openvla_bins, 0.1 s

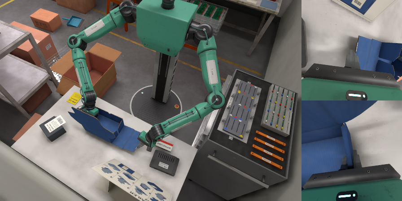R -425 150 1354, -14 84 53, -88 -35 32, 9. L -77 294 1240, -58 54 61, -77 -62 -17, 0. Base. Camera 1249, 5 -56 -82

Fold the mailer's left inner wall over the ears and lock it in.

128 128 128 132 122 132 16 125 124 125 130 125 130 0 128 128 128
